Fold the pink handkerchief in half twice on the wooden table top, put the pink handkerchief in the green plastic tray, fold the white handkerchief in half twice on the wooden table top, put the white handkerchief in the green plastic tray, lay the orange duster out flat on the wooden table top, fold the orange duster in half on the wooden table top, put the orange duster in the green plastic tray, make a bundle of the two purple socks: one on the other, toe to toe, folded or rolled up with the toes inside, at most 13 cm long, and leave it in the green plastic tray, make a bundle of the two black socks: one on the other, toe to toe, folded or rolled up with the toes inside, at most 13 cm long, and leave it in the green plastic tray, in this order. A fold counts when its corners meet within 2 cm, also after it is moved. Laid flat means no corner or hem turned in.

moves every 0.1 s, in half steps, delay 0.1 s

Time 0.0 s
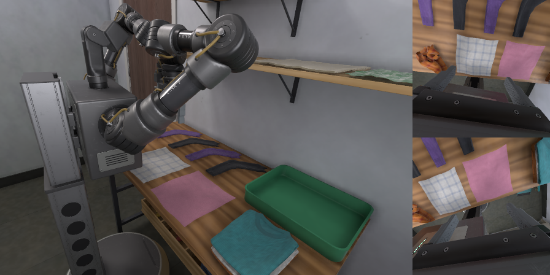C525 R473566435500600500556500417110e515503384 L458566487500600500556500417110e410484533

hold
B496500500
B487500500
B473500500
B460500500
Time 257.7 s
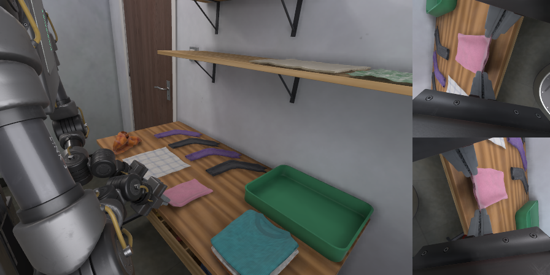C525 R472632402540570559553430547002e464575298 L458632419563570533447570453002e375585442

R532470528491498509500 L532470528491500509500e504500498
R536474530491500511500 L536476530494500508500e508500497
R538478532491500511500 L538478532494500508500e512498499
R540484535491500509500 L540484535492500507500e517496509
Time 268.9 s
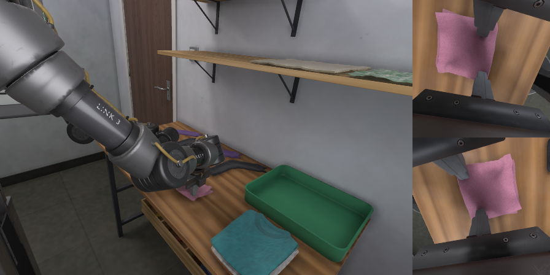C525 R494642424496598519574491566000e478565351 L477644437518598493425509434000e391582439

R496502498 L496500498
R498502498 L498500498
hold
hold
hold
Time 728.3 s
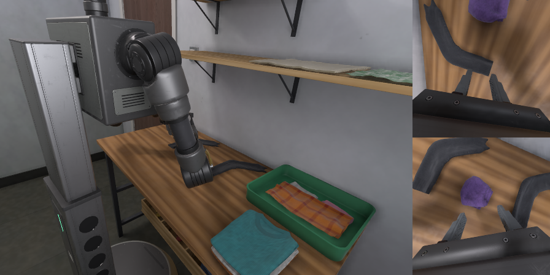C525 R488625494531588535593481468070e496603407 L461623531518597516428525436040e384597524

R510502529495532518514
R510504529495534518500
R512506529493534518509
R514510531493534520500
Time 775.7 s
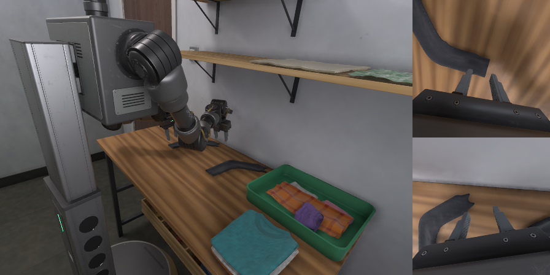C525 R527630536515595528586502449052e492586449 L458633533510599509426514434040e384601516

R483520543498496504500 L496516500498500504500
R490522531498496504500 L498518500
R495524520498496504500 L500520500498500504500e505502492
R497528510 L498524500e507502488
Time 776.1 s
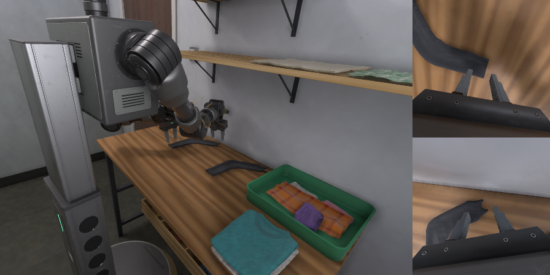C525 R524634544512596526587503451052e492581456 L457636533509599508426511434040e384601515

R498534504502498504500 L500530500496500504500e509504483
R498538500502500504500 L498536498496500504500
R500528498 L500526498
L500510500500500502500
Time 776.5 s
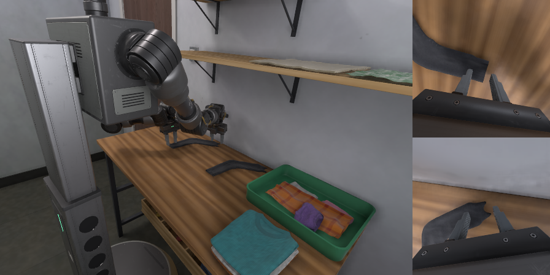C525 R523641545509596526588505453052e492578458 L457642533506600505425508434040e386602511

hold
hold
hold
R502508500 L502506498
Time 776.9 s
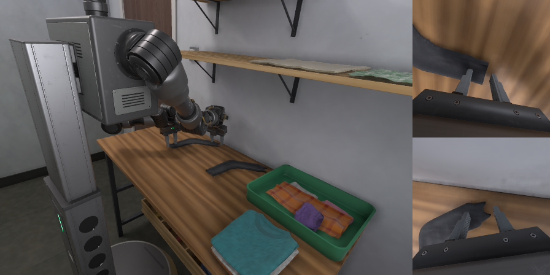C525 R523642545509596527588505452052e492578458 L457644533505600505425507434040e386603510

R502516500 L506512496
R502516500 L506516496
R500512500500500500494 L502512500498500502497
R498506502 L502508502
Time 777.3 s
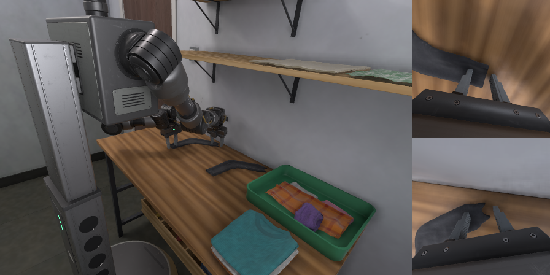C525 R524645545509596526588505452052e492578459 L458646533505600505425507434040e387603509

R494502504500500500488 L504504502500500500493
R494502506 L506502504502500498500
R496502506502500502494 L506502506502500498495
R496502504 L508502506502500496500
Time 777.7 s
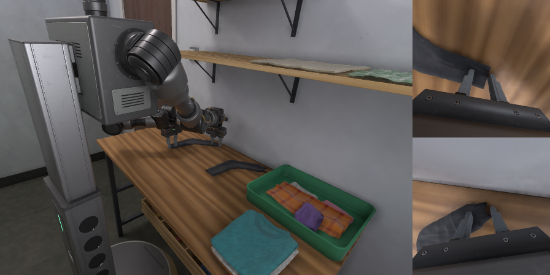C525 R522645546508596527588506452034e492577460 L458646533505600504425506434029e388603508

R494502504502500502494 L506502504502500496494
R492502503 L506502504
R492502505502500504494e506498500 L506502504502500498495
R492502505 L506502504504500496500
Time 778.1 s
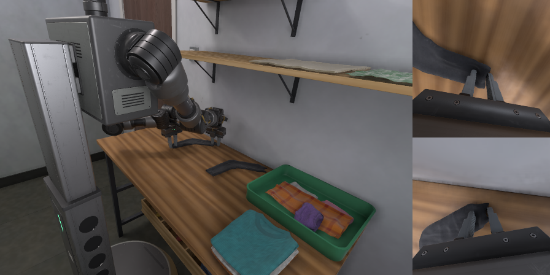C525 R521645547508596528588507452023e492577460 L459646534506600505425508434018e389603507

R496502504502500506494 L506502504504500496495
R494502504504500506500 L506502504504500494500
R494502504504500506494 L506502504504500494496
R492502505504500506500 L506502504504500494500
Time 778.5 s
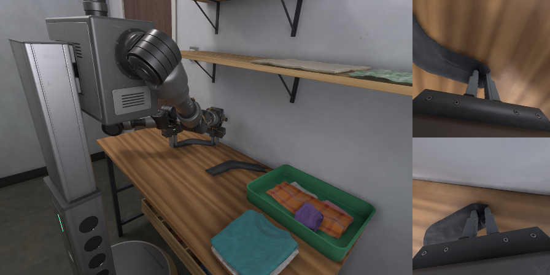C525 R520645547504596529587511452011e492577460 L460646535509599508426512434010e388603507

R494502506503500508497 L506502504504500496497
R494502506504500506500e506498498 L506502504502500496500
R496502504502500502497e508500499 L504502504500500498497
R498502502e506500498
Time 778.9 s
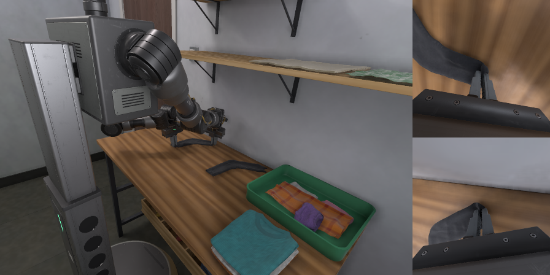C525 R519645548500595531587515453004e492577460 L461646535512599510426516435004e388604505

R500502502500500500504 L502502502500500500504
L500502500
R500502500500500500495 L500502500500500500495
hold
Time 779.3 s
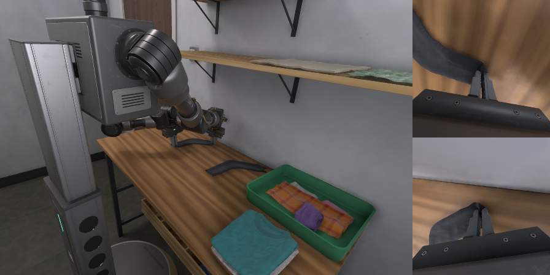C525 R518645548500595531587515453006e493577459 L461646536512599510426516435005e388604505

hold
hold
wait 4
R502492500 L500492500
R502482498500498500500 L502482498
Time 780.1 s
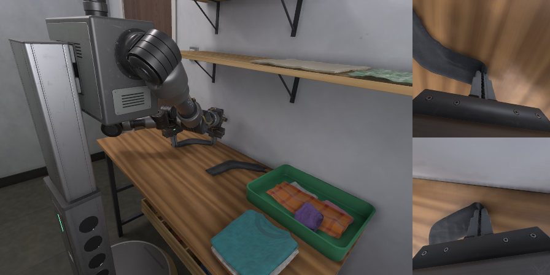C525 R518645548500595532587515453004e493577459 L461646536512599510426516435003e388604505

R502474498 L502472498500498500500
R500470498500498500500 L502466496500498498500
R502462498500496500500 L503458492500498496500
R502456496500492498500 L505454490500496496500
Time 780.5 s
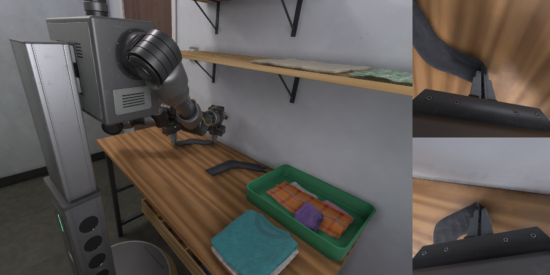C525 R519641548500595531587515454004e492578458 L462641535512599511427516434003e387603510

R505450492500492498500 L509450485500494496500e501484542
R507448490500490498500e504502494 L513446481500494494500e507482543
R509450489498488498500e508500497 L516450473499494492500e508484535
R509456487498486496500 L518456469499494490500e508488525
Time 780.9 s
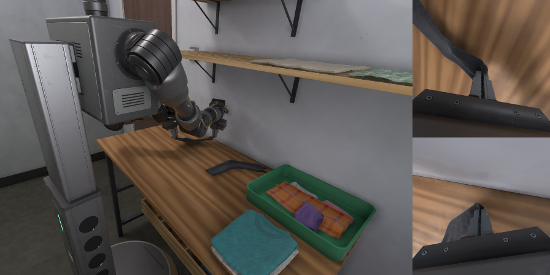C525 R519631547499595532590514458004e492579457 L463631532516598512429520432003e387600518

R509466485498484496500 L522464465501490488500e509492517
R509472483500482496500 L522470463501488488500
R511478481498480496500 L525476461501488488500
R509482483498482496500 L525482461501490488500
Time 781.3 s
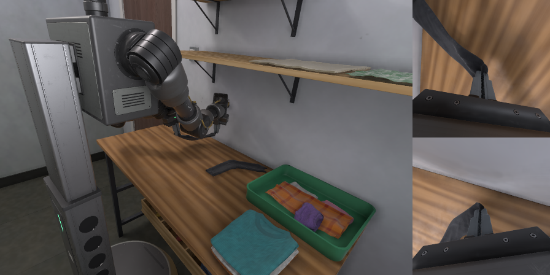C525 R521623544499595531594511468003e493580456 L467623526522597514436525428003e389598522

R511486485498484496500 L524488463501492488500
R509492485500486496500 L520490465501492490500
R509494485500488496500 L518494469501494492500
R507498486500490498500 L516496473501496492500
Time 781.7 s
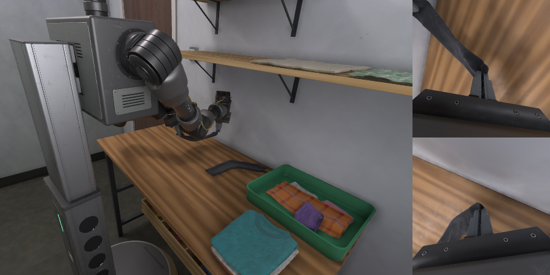C525 R523620540498595530598508479003e493580456 L472620518528595516443530424003e391597523

R505498492500494498500 L511498483500498494500
L505500492500498498500
hold
hold
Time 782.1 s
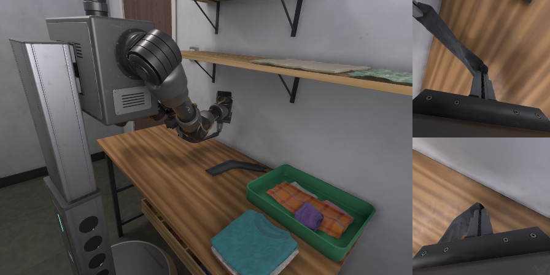C525 R524620538498595530598507484003e492581455 L474620515531593517445532423003e392597523

hold
hold
hold
hold
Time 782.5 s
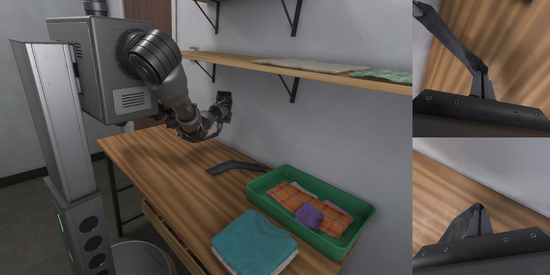C525 R524620539498595530598507484003e492581455 L474620515531593517445532423003e392597523

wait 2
Re514492503
Re524486506
Re528484506
Re526484506 L500500500
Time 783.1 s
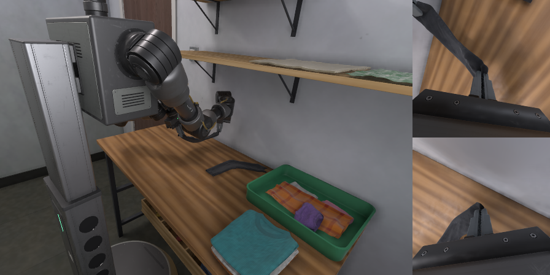C525 R524620539499595530598506484003e495580455 L474620515531593517445532423003e392597523

Re528482506
hold
hold
hold
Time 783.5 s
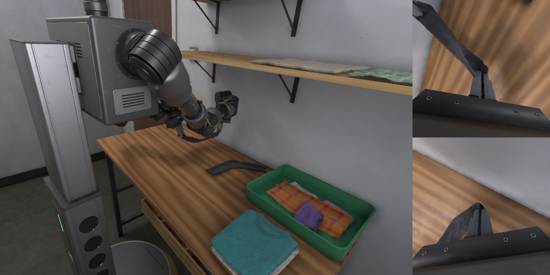C525 R524620539498595530598507484003e500577456 L474620515531593517445532423003e392597523

hold
B500500496
B500500484
B500500466
R504500496 B500500450
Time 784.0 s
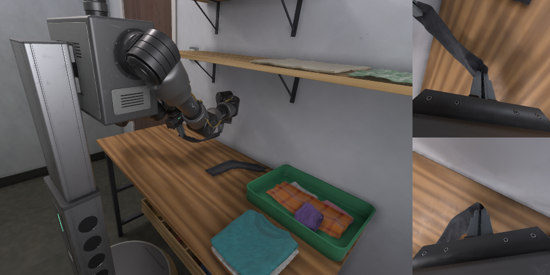C525 R529620534500595530598507479003e501577452 L478620512532593515442532425003e397597523

L504500496 B500500438
B500500431
R500500498 B500500429
B500500433
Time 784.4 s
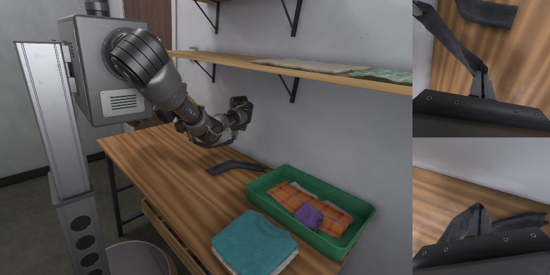C525 R546620512504595530593507464003e504577439 L492620499534594510431532435003e410597524

B500500441
B500500454
B500500471
R498498504
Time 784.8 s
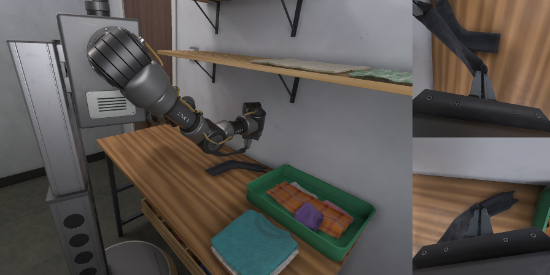C525 R558620489509595529586507450003e505577423 L502620485535593505421532447003e427597522

R498498506 L498498504
hold
L498500502
R500500498
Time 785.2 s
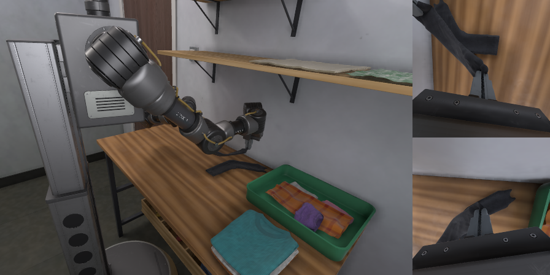C525 R558620489509595529586507449003e505577421 L503620485535593504421532448003e429597522

hold
hold
hold
hold
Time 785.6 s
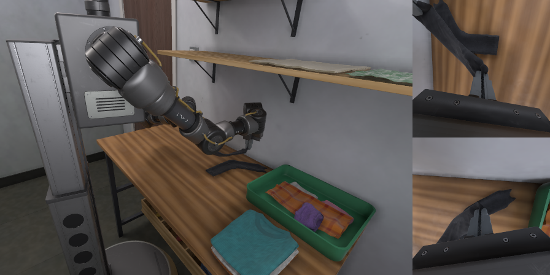C525 R558620488509595529586507449003e505577421 L502620485535593504421532448003e429597522

R510500507 L506500496500498500500
R519500513500498500500 L514500495500494500500
R527500516498498500500 L518502493502492498500
R529502516498498500500 L520504493502492498500
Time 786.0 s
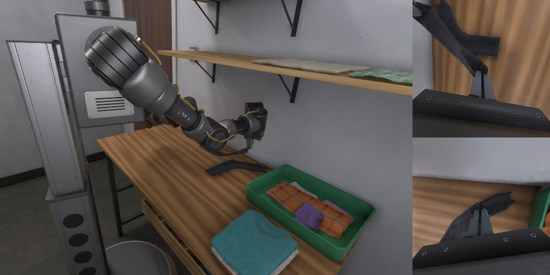C525 R561620491509596528586507450003e509573421 L505620484535593506423533445003e431596521

R529504518498498500500 L521508491500490498500
R529506516498496498500 L521508491500488500500
R525510510 L519512489502488500500
R520516501500498500500 L519516487502488502500
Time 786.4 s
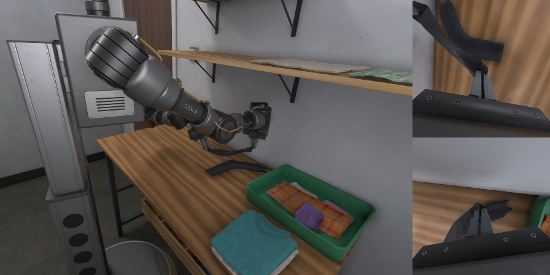C525 R566621494509596527587505452003e514568422 L508622483535593509427533440003e434596520

R514526493500498502500 L515530485501492510500
R513538489502500504500 L513538485501494516500
R513544485502500504500 L511546485501496518500
R513546485502500504500 L511548485501496518500
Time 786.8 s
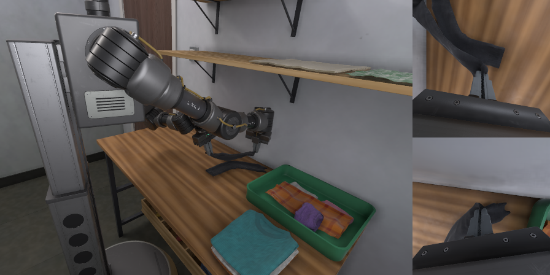C525 R569627492507596528588508452003e517564422 L512628480528595511428528437003e438596513

R513544483502500504500 L511544485501496518500
R511540483 L509538483503498516500
R511534481504500502500 L509534483503498514500
R509528483504500502500 L509528483501498512500
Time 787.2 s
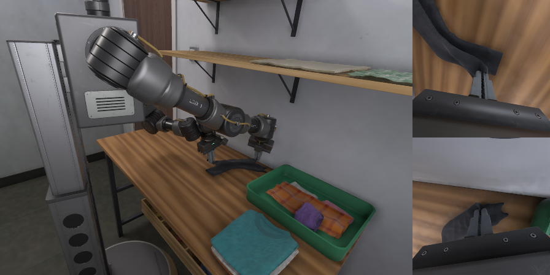C525 R572636489504596529587510453003e519561422 L514637476515598513426520436003e440596503

R509524485 L511524485499498508500
R507522486 L509522485498500506500
R507518488e504494502 L507518488498500504500
R507516490e500498504 L505514490498500504500
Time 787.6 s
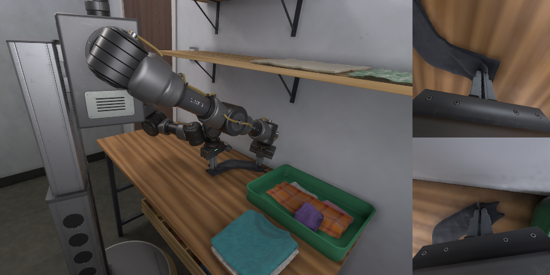C525 R573641486503595530587512453003e521560421 L516642473509599513426515435003e443596495

Re498500504 L502508494
hold
hold
hold
hold
